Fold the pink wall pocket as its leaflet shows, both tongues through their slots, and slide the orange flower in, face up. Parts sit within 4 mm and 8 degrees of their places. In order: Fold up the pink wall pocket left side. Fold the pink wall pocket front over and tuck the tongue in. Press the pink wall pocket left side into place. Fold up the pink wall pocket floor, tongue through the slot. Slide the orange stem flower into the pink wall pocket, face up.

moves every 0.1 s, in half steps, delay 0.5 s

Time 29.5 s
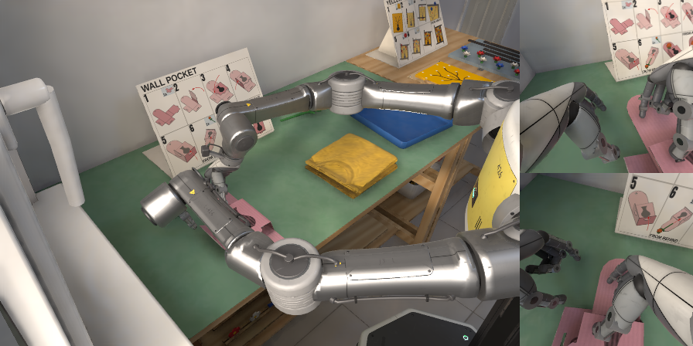C539 R474701460496585447456547577055t511501632i516598635m506547580r489544571e564638508 L454702450536588531571496429049t511494634i517404635m506453580r489456571e519645358

hold
hold
Rt500500501i501512498
hold
Rt500499500i501513498 L500502500
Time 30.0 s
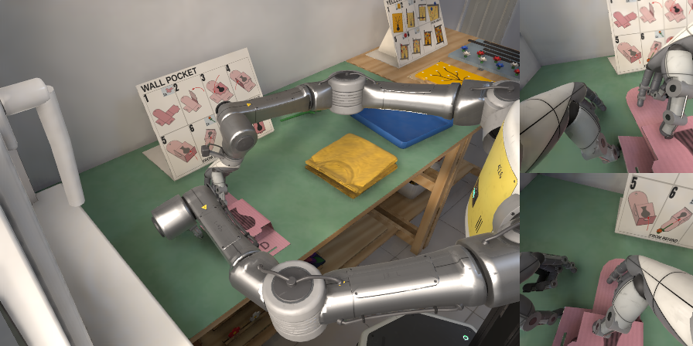C539 R474701460496585447456546577053t511503633i516598636m506547580r489544571e564638508 L458705446535588532573495432049t511494633i517404635m506453580r489456571e520648350

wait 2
Rt500499500i501514498
Rt500499500 L503498500
R502514499499500498500t500499500i502514497 L511490507e495488504
R500516500i502515497 L518480514
R500514500499500498500t500504500i501503499m500500499r500500499 L520474515497502500500
Rt500509501i501496501m500500496r500500497 L514478512
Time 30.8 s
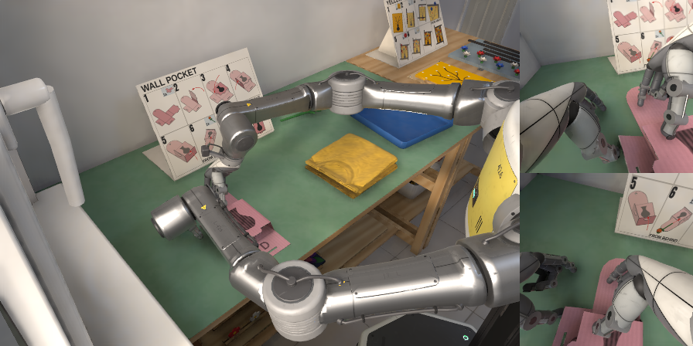C539 R474701460496585447456546577054t511503634i516599636m506547580r489544571e564638508 L458706446535588532573495432049t511494633i517404635m506453580r489456571e520648350

Rt500508500r500500497 L511480511500500500500
R503512498t499503500i500499500m500500497r500500497 L513480510
R506510495496496498500t499498500i500503499m500500497r500500497 L513484510
R506510495496492498500t499497500m500500497r500500497 L511488507t500501501
R506508498493490498500t499498500i500504499r500501498 L509490508
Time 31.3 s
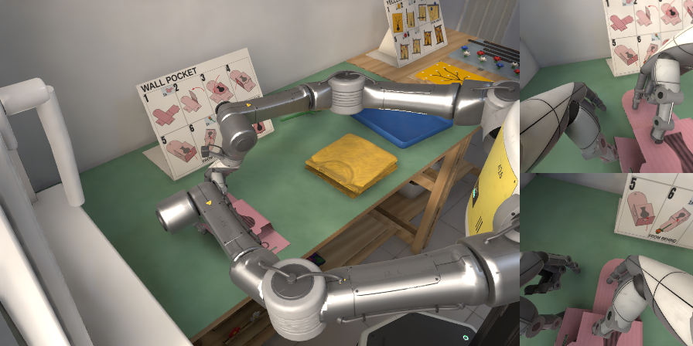C539 R474701460496585448457545578054t511502634i516598636m506547580r489544571e564637508 L461702448535588531573495432049t511494633i517404635m506453580r489456571e519645349

R506508501493490498500t499498500m500500501r500501500 L509490508
R504508502493494498500i500505500r500500502 L511490507t500498500
R503506500495496497500m500500503 L511492507
R504506499495498497500t500499500r500499502 L511492507t501497500
R504508499495498497500i500506499m500500502r500500502 L509494508
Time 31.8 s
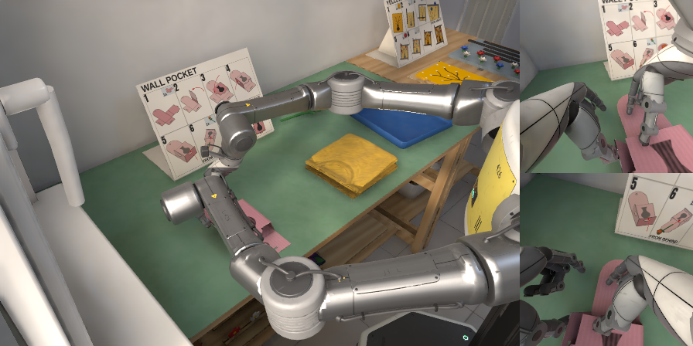C539 R474701460497585447455546577049t511506634i516594636m506547574r489544566e564638508 L463699450535588531573495432051t511495634i517404635m506453580r489456571e519643348

L507496505
Rt500503500i499505499m500500501
Rt501506500m500500501r500500501 L503498500
hold
Ri500504500m500500501 Lt500498500
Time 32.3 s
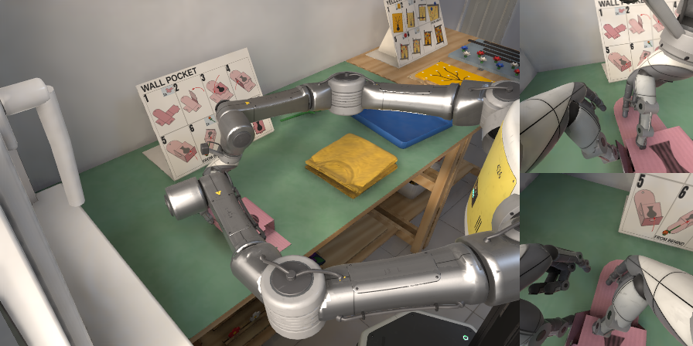C539 R474701461501583444452550572052t511503634i516594636m506547576r489544567e564639509 L465697452535588531573495432051t511495634i517404635m506453580r489456571e519642348

R503508498502502499500 L503498500
R505510496506502501500 L505498496
R506510495505502503500t501503498i500503500 L505498496
R505510496504502502500t499495500i500506500r500500501 L506498501
L507498505
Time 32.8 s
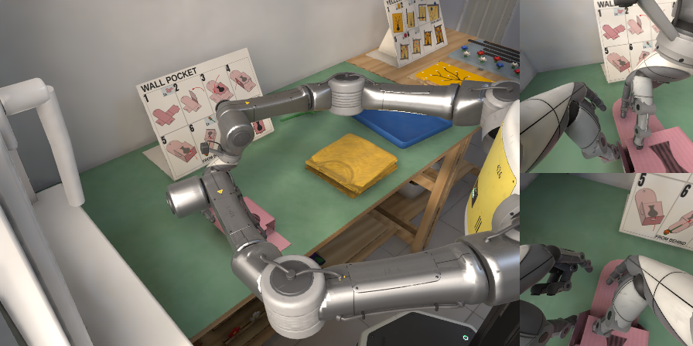C539 R474701461502582443452551572050t511505634i516594635m506547578r489544569e565639509 L466696453535588531573495432050t511494634i517404635m506453580r489456571e519642348

L507496505
R505508496 L505496503t500501499
R505510496502498499500 L505498503
L507498505
R504508499498496497500 L509496505t500501500
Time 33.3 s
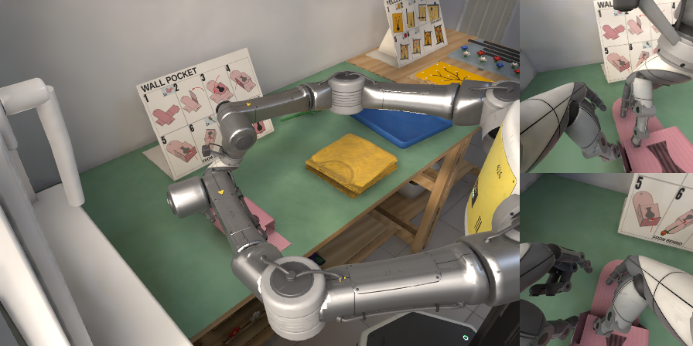C539 R474701460499584446452547574048t511506633i517593636m506547579r489544570e564638509 L466696452535588531573495432048t511493634i517404635m506453580r489456571e519642347

R506508501496496498500 L511496507
R504508502496496498500 L509496508
Lt500501500
L505498503
R503508498 Lt500501501
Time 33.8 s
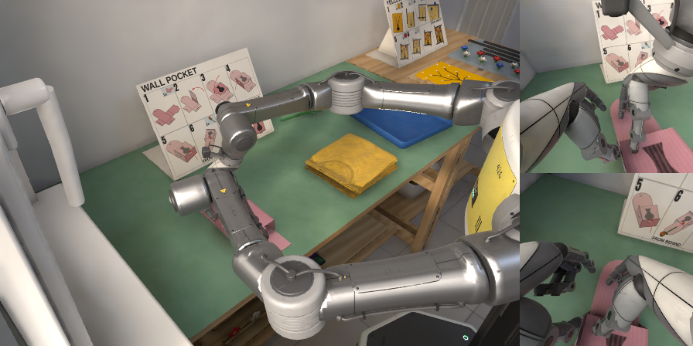C539 R474701460499585448452545575052t511502634i517593636m506547579r489544570e564638508 L467696453535588531573495432049t511493633i517404635m506453580r489456571e519641348

hold
hold
R503504498
R503498498
R503490498
R503484500t501506500i501501500e499506496
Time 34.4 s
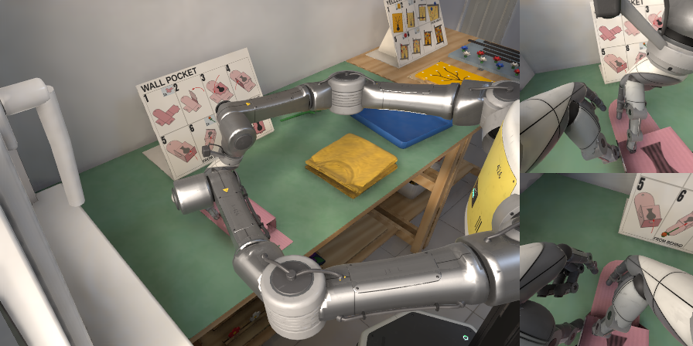C539 R474701461501585447451547574052t511502634i516593636m506547579r489544570e564638509 L468696454535588531573495432050t511494634i517404635m506453580r489456571e519641348

R502470506501498504500t501512500i500492500r500500499
R506460513507496509500t501520499i500481499m500500497r500500497 Lt500499499
R506466523515492516500t500498500i500502500m500500502r500499501
R506484531522490521500i500509500
R506498533524490524500
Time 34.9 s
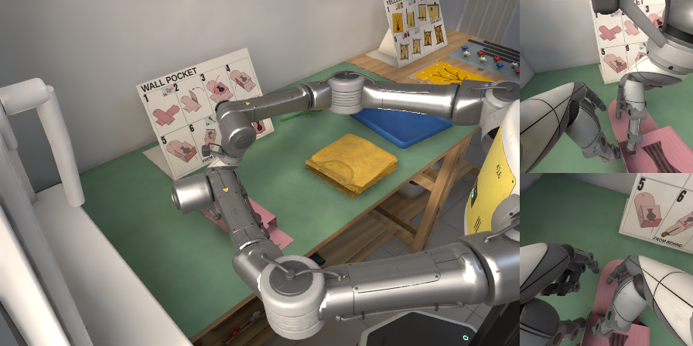C539 R474700460501585447451547573054t511502634i517598636m506547579r489544570e564638509 L469696455535588531573495432050t511495634i517404635m506453580r489456571e519641348

R506502533524490524500
R507506535524490524500
R507512535524490524500
R506526531520492520500
R506542521517494515500
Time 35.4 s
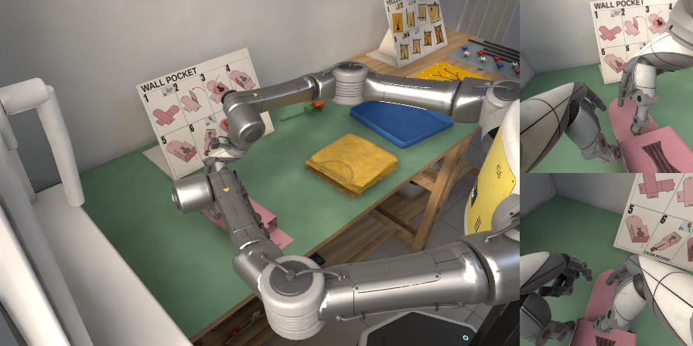C539 R474695466493590457442532575047t512508634i516595636m506547580r489543571e567634515 L469696455535588531573495432049t511494633i517404635m506453580r489456571e519641347

R504550512510496510500
R502548503
R503538500
R504528499
R504528502
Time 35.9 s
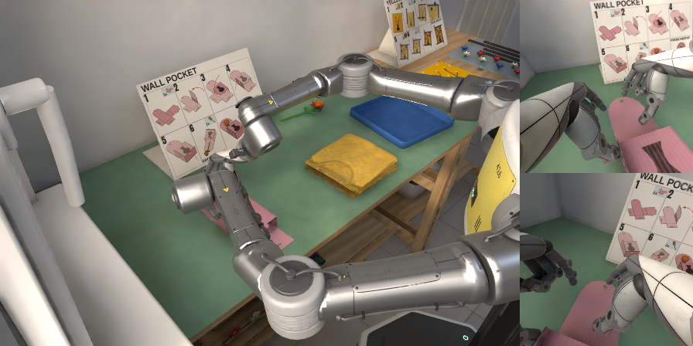C539 R475699475478594474432504573050t511506634i516596636m506547581r489543571e571632522 L469696455535588531573495432049t511494633i517404635m506453580r489456571e519641347

hold
Rt500498500 Lt500501501
hold
hold
R503526500i499501500 L501502502500494500500
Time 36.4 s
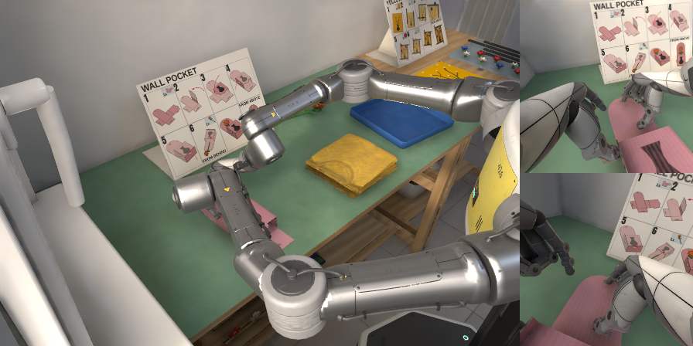C539 R475706476476594475431501572048t511507634i516596636m506547581r489543571e572636522 L469695454535588531573495432049t511494633i517404635m506453580r489456571e519641348

L504504502500488500500
Rt500498501 L507504502500490500500t500499499
Ri499502499 L508506507
L510506510
L509504511
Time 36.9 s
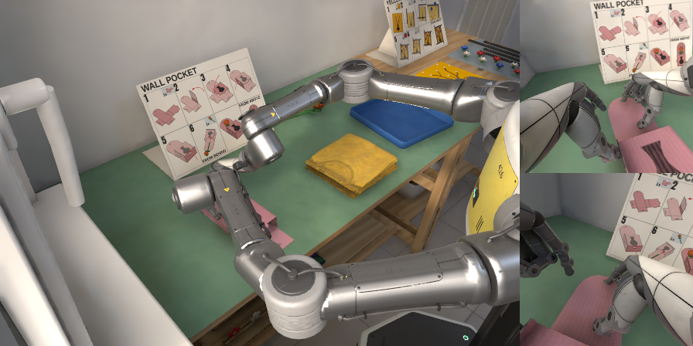C539 R475706476476594475431501573049t511506633i517595636m506547581r489543571e572636522 L469695454535588531573495432050t511495634i517404635m506453580r489456571e519641348

L509504508
L506504508500498500500
Lt500499501
Ri500502501
Lt500498501
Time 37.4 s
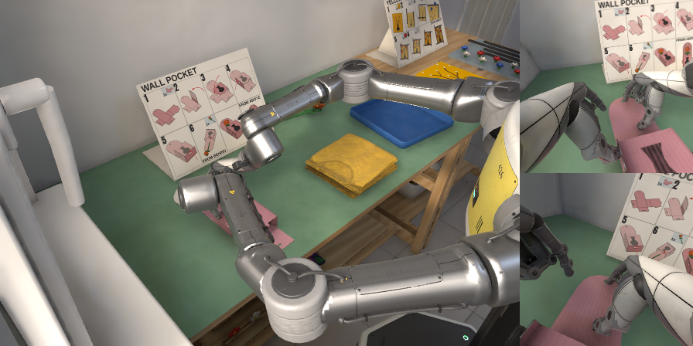C539 R475706476477594475431502572049t511506634i516596635m506547581r489543571e572636522 L469696455533588533576495436050t511495633i517404635m506453580r489456571e519642347

hold
Rt499497500 L505504503t500499500i499503499
L499504493t501496498i500506495
L494502477t502493495i500509493
Ri499503499 L502502450494490502500t502491492i500509491e504488456
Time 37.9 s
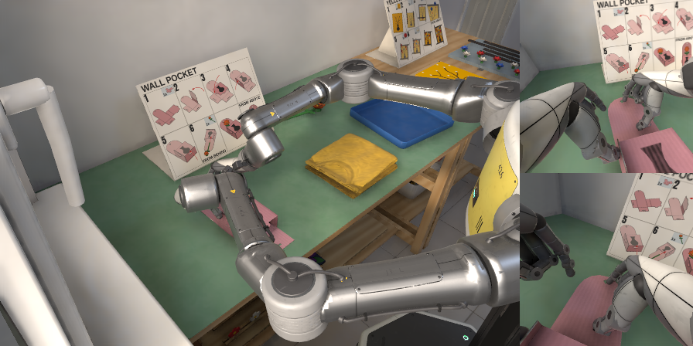C539 R475706476476594475431502572049t511506634i516596635m506547581r489543571e572636522 L470696455533588533576495436050t511495634i517404635m506453580r489456571e519642347

L519502427488482507500t503491490i500504495
Rt499497500i499504499 L539502421482476509500t501497495i500504496
L555506424480474510500t500498497
L562508433477472510500t500499499
L566512438477472510500t500498499i500501500
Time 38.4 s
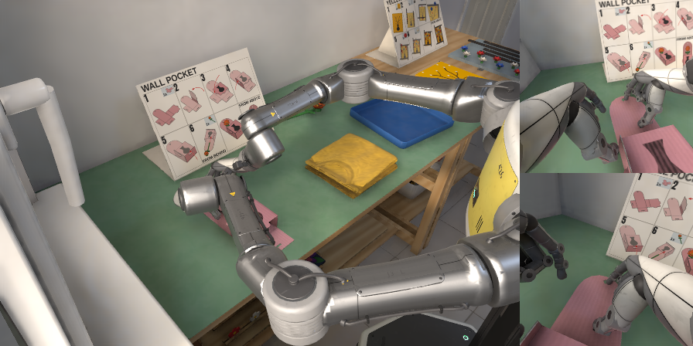C539 R475706476476594475431501572049t511506634i516595636m506547581r489543571e572636522 L469696452533588533577495436039t513488630i516413629m506453580r489456571e519642345

Rt499496500 L569512446477472510500t500500502
Ri499502500 L574512452476472509500t500496501i501506499m500500499r500500499
L578514464475472510500t500498499i500501500m500501500r500501500
L583516473475472510500t500498499i500502500r500500499e493510523
L582524481477472510500t500500499i499497501m500500501r500500501e490518539
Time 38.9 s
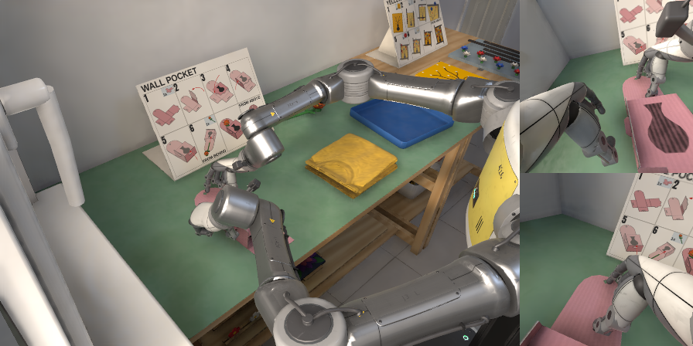C539 R475706476476594475431502572049t511506634i516597635m506547581r489543571e572637522 L480697433518595524590494456030t514482622i517419623m506453580r489456571e523640326

L573530486479474509500
Ri500502500 L545534495484484505500i500498500
Ri500502501 L514532504
L496524508
hold
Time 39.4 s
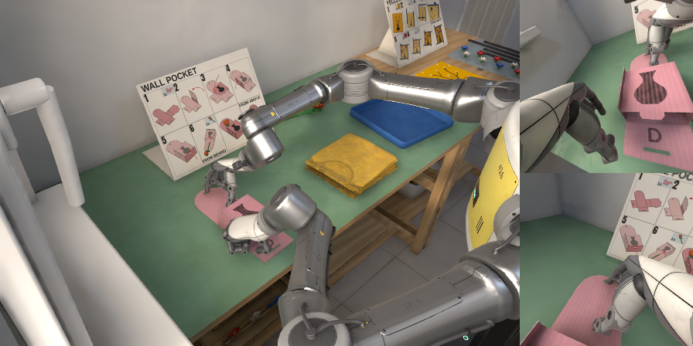C539 R475706476476594475431502572049t511506634i516596635m506547581r489543571e572637522 L499701421504600508598498482025t515479623i517422623m506453580r489457571e525643322

hold
hold
Ri500503499
hold
hold
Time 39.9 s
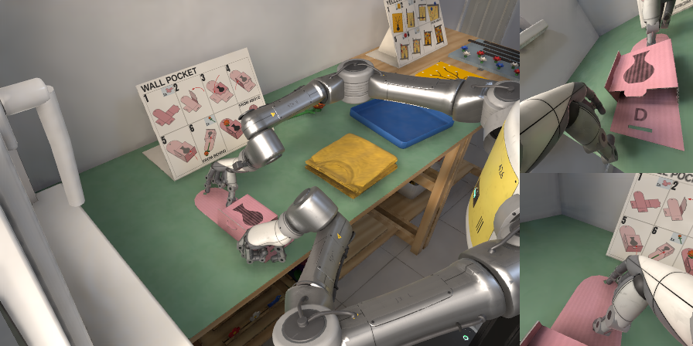C539 R475706476476594475431501572049t511506634i516596636m506547581r489543571e572636522 L506708420500600500600500491027t515479622i517419623m506453581r489457572e524648329

L498500501
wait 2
L500500500
hold
L498506501
Ri500502499 L497514502
L494514505
L493510508
L493506508
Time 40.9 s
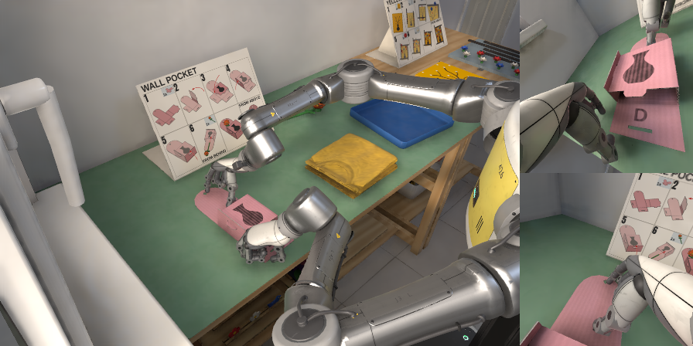C539 R475706476476594475431502572049t511506634i516596635m506547581r489543571e572637522 L506708420500600500600500491027t515479622i517419623m506453581r489457572e524648330

L493506508
Ri499500501 L493506508
L493504508i499498501
L495500507i499497502
L498496507
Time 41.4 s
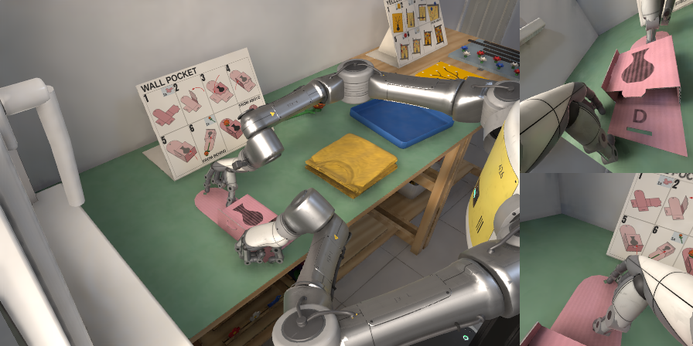C539 R475706476477594475431502572050t511506634i516597635m506547581r489543571e572637522 L505710421500600500600500491026t515480622i517421623m506453581r489457572e524650330

Ri500499500 L498490507t501496500
Rt499496499 L497484505502500503500t501495500i500498501
L495476507506500508500t501494499i500500499e498488497
L493472508509498511500t501492499i500501499
Ri500499500 L492468509513498513500
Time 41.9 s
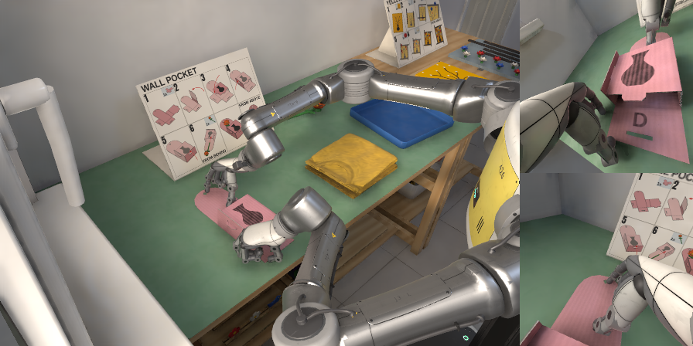C539 R475706476476594475431502572050t511506634i516597636m506547581r489543571e572637522 L504709422500600500600500491030t514483623i517420623m506453581r489457572e524650331

Rt500497500 L490468513516498513500t502490498
Rt500498501i500498500 L487468516517500515500t502488498
Rt500499501 L485472520515498516500t502487498
L482478522514498514500t502487498
L479486522510498510500t502486499
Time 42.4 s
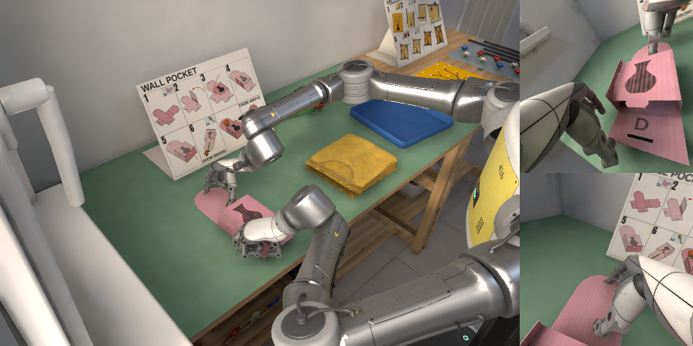C539 R475706476476594476431501572050t511506633i516597635m506547581r489543571e572637522 L503705423495600504599505491032t514485623i516419624m506453581r489457572e523648330

Ri500497500 L479494519505498506500
Rt500499501 L480500516
Ri500497501 L483504514
L485504510t500499502
Ri499497500 L486506508t499502503e496496508
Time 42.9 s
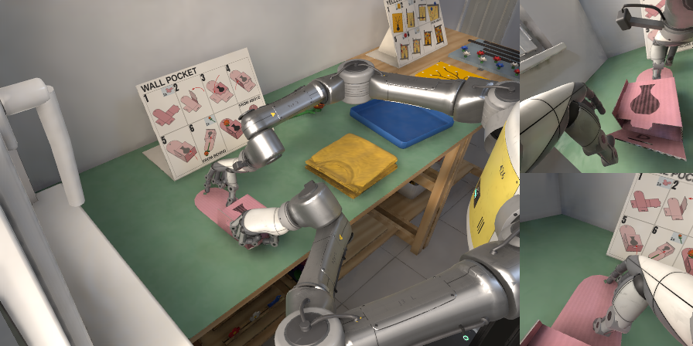C539 R475706476476594475431502572049t511507633i516598635m506547581r489543571e572637522 L500696427484597517598517492028t515480621i516419624m506453581r489457572e524648328

Ri499497500 L487506510t499504503
Rt500499500 L487506513t499506503
L487508513t498508503
Ri500497500 Lt498509503
Li500502500
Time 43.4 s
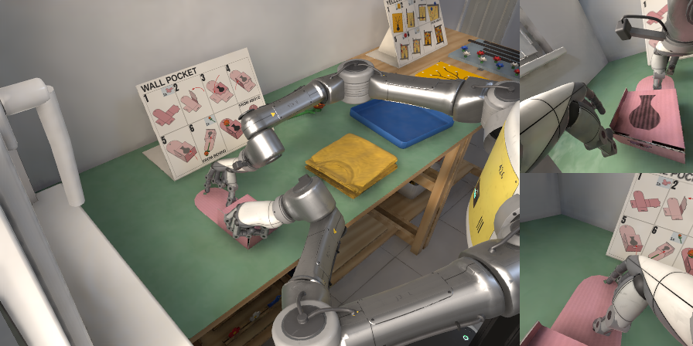C539 R475706476476594475431502573049t511506634i516597636m506547581r489543571e572637522 L496694430482597518598519493018t516470620i516419624m506453581r489457572e523648331

Ri500496500 L506506498t498511502i500499500
L513500490t498514504i500497501
L521482478t497515504
L526462472t498512503
Ri500497501 L520448474t500502500e501470476
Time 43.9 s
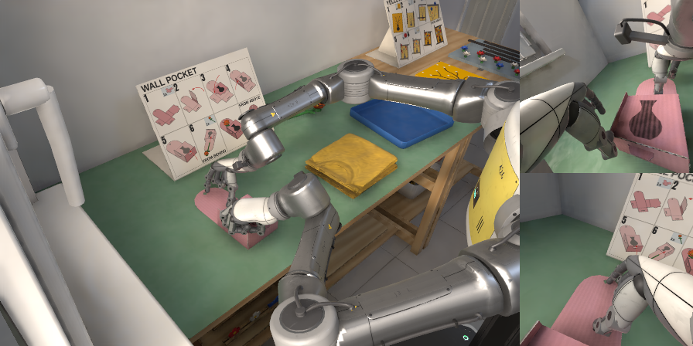C539 R475706476476594475431501572049t511506633i516597635m506547581r489543571e572637522 L494694432482597518598519493022t516474621i516419624m506453581r489457572e522646333

Rt500501501 L512448480t501495498e499464483
L504464489t501494498e498472491
hold
L500498500500500500500
Lt500499500
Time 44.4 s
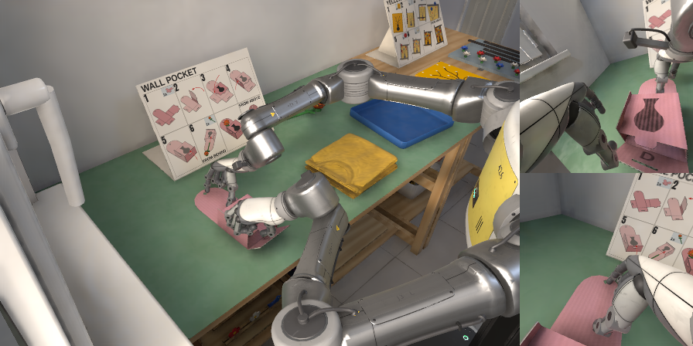C539 R475706476476594475431501572050t511506633i516596635m506547581r489543571e572637522 L498688428482597518598520493038t513489625i517417625m506453581r489457572e523645329

hold
L501502502i500501499
L506512498t501497499i500503499
Ri500497500 L514526492t500496500i500504499m500500499r500500499
L522542483t500501500i500500499
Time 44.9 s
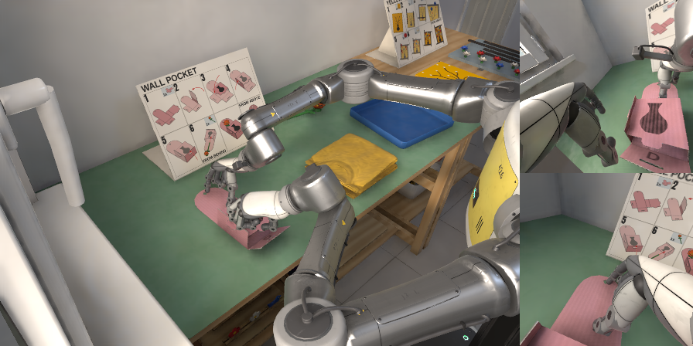C539 R475706476476594475431501572049t511506634i516596636m506547581r489543571e572637522 L499682426482597518598520493032t514483623i517417625m506453581r489457572e523640326

L528554481t500501500i500501500
Ri500497500 L522562486t500496499i501506499m500500499r500500499e513538487
L508560497t500500499i500500501m500500501r500500501e509534495
L492548509t500499499i500498500m500500501r500500501e503524508
L482530519
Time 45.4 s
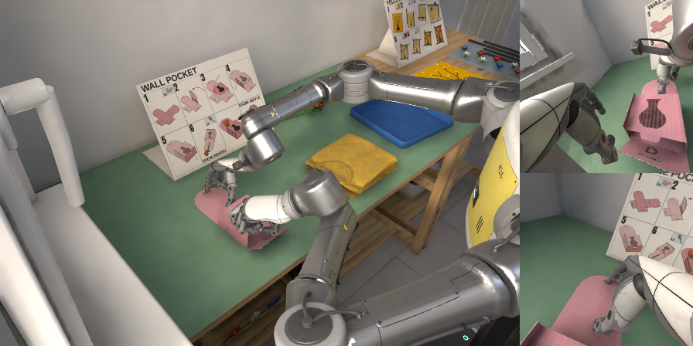C539 R475706476476594475431502572049t511506634i516596636m506547581r489543571e572637522 L501686424482597518598520493027t515479623i517420623m506453580r489457571e524641326

L480506523
Rt500501500 L483490521
L485484520
L485486520
L486488518
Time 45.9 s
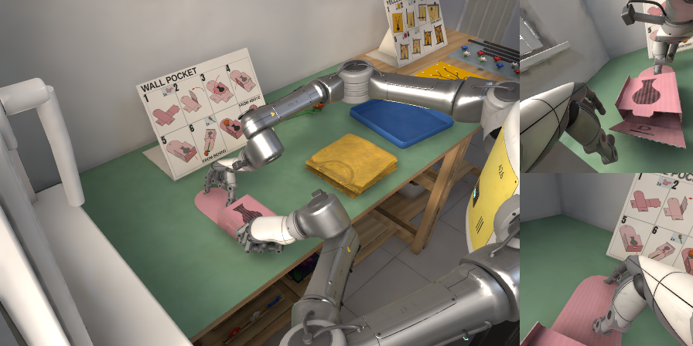C539 R475706476476594475431502572049t511506634i516596635m506547581r489543571e572637522 L503699423482597518598520493027t515479622i517420623m506453580r489457572e526650324

L486490518t500500501
L488494517
L490498516
L491498512
L490498510
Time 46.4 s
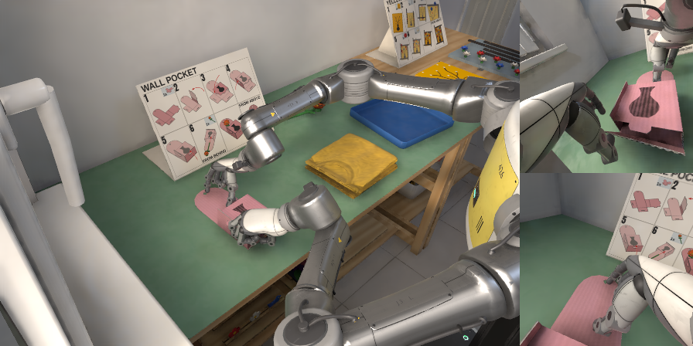C539 R475706476476594475431501572050t511506634i516596635m506547581r489543571e572636522 L499697428482597518598520493027t515479622i517420623m506453580r489457572e524650328

L490500510
L490500510
L492500509
L493500508t500499499e497494505
hold
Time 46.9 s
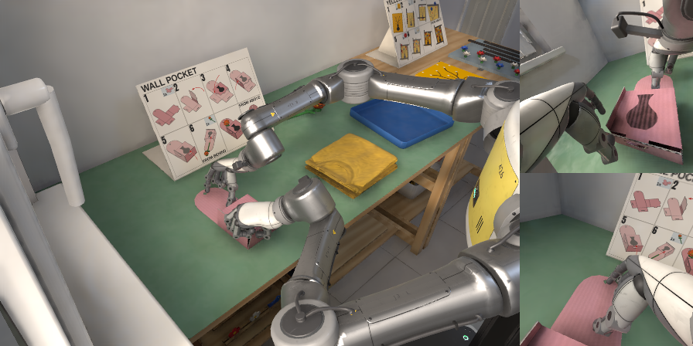C539 R475706476476594475431501572050t511506634i516596635m506547581r489543571e572636522 L496696432482597518598520493027t515480623i517420623m506453580r489457572e523649332

Lt501497499
Rt500501501
Ri500496500 Lt501495499
hold
Rt500501500 L503500498
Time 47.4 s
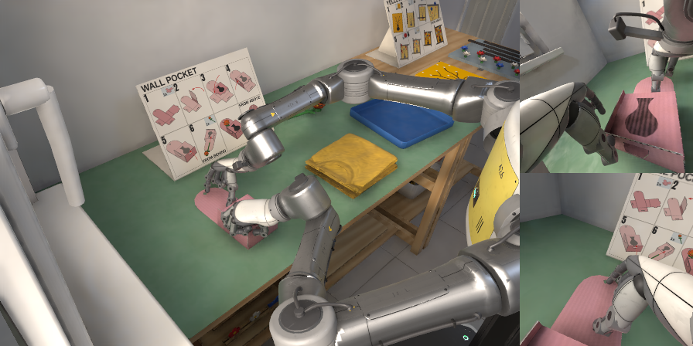C539 R475706476476594475431501572049t511506634i516596635m506547581r489543571e572637522 L494696433482597518598520493029t514482622i517420623m506453580r489457572e523649334

L509500493t501496500i500498500
L513492484t500498501i499497501
L517480476t499502501
L515460473t499504501
Rt500502501 L509446475e499462476
Ri499498501 L502444480e498460478
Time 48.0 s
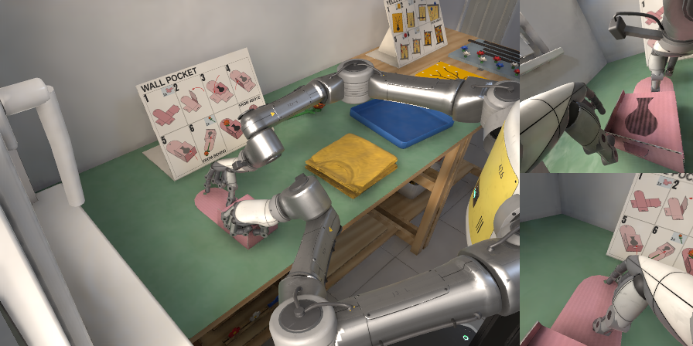C539 R475706476476594475431502572049t511506634i516595635m506547581r489543571e572637522 L495696433482597518598520493027t515479622i517419623m506453580r489457572e523648333

L502454486e499468486
L501472492e499482493
Le499492496
hold
hold
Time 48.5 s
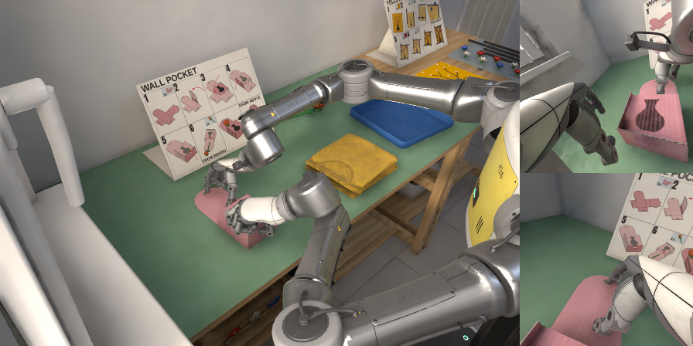C539 R475706476476594475431502572049t511506634i516596635m506547581r489543571e572637522 L498687427481596518598520493030t514482623i516417624m506453580r489457572e523644328

R503522500i500499500 L491492489
R503516500 L485480474
R503508500 L475470459
R503496500 L472464451
R503472500t500501500i500499499 L476466453e519466450
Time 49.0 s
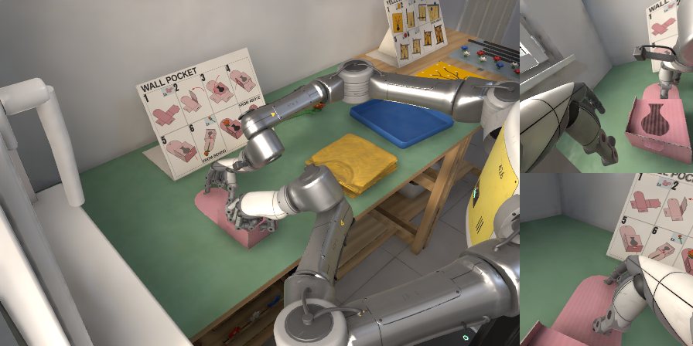C539 R475706476476594475431501572049t511506634i516595636m506547581r489543571e572637522 L498682425482597518598520493031t514482623i516417624m506453580r489457572e523640326

R504444502i500501500 L484470464e514468463
R512424503t500499500i500502500 L494482479
R522422505 L499492493
R537422512
R552426515t500499500 L501500502500500500500
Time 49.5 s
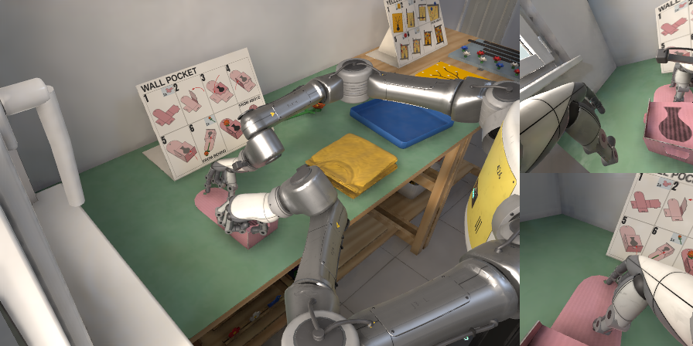C539 R475706476476594476431501572048t511507634i516595636m506547581r489543571e572636522 L492677417482597518598520493031t514482623i516417624m506453580r489457572e526635318

R555440515
R544454511
R526476507
hold
hold
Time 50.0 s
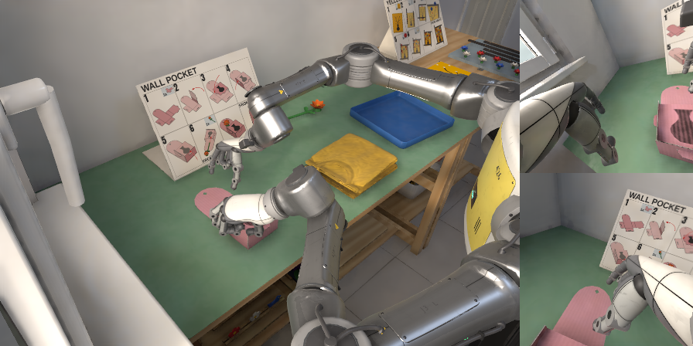C539 R480688478475594477431500573049t511506634i516596636m506547581r489543571e575626527 L490674413482597518598520493031t514482623i516417624m506453580r489457572e528630313

hold
hold
hold
R504498499 L503498500
R506496501 L504496499
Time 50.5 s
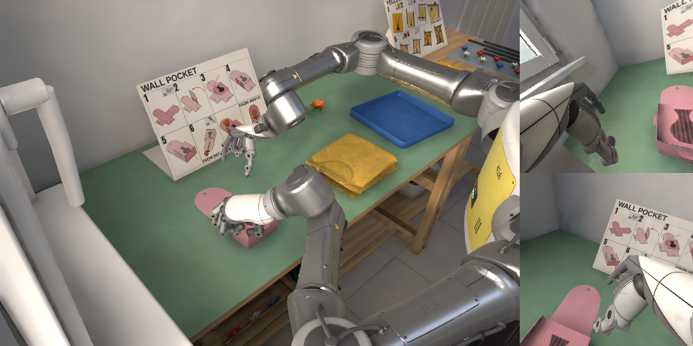C539 R487680480475594477431500572050t511506634i516596636m506547581r489543571e580620533 L491674413482597518598520493031t514482623i516417624m506453580r489457572e528631313

hold
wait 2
L503500500
Rt500499500i501501500m500500501
Rt499495500i503506500m499502516
Rt498489500i506508501m499515538
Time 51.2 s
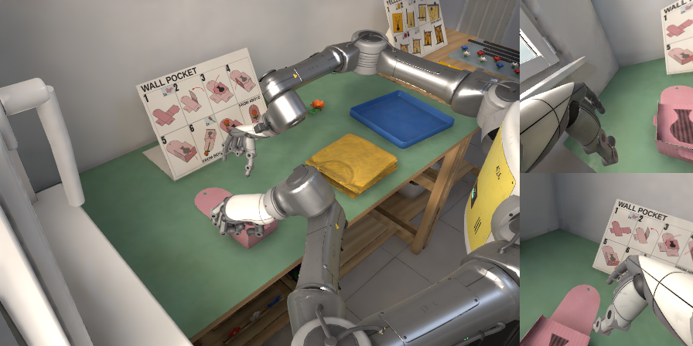C539 R488679480475594477431500572050t511506634i516596636m506547581r489543571e580620534 L491673413482597518598520493031t514482623i516417624m506453580r489457572e528630312

Rt498487499i507514499m500549548
Rt498490499i506509499m501560534
Ri503506499m501540512
Rm501521501
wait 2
R514496522499508498500t500502501i500498501m500499500
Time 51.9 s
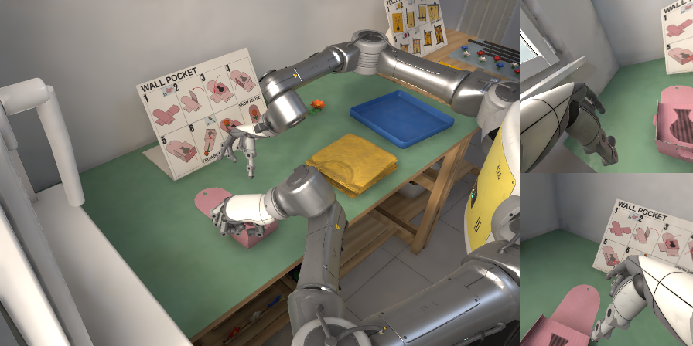C539 R488680480475594477431500572085t509493634i523609636m506580630r489543571e580620534 L491674413482597518598520493031t514482623i516417624m506453580r489457572e528630312

R529494546498518497500t501507501i500495501m500495500
R544492572495528494500t502510501i500492501m500492500
R552492586497534492500t502511500i501492499m500490500
R557490595495538491500t502510500i501497498m500490500
R558490597495538491500t501504500i500498498m500489500
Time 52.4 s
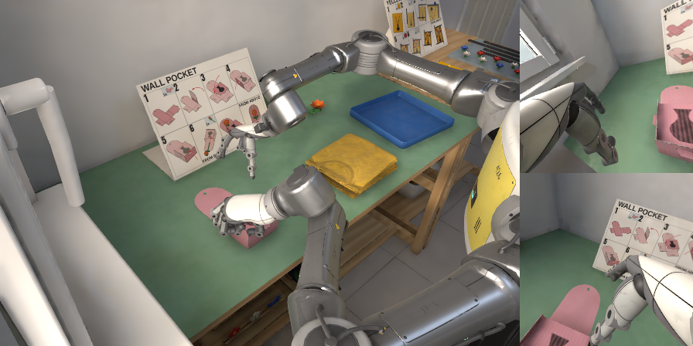C539 R488680480475594477431500573104t509490633i525613635m507613635r489543571e580620534 L491674413482597518598520493031t514482623i516417624m506453580r489457572e528630312

R558490597495538491500t501504500i500497499m500495500
R557492595495538491500t501503500i500496500m500496500
R557492595497538490500i500496500
R558492597497540490500t500501500i500499500m500499500
R558492597495540491500t500506500i500497500m500497500r500501499
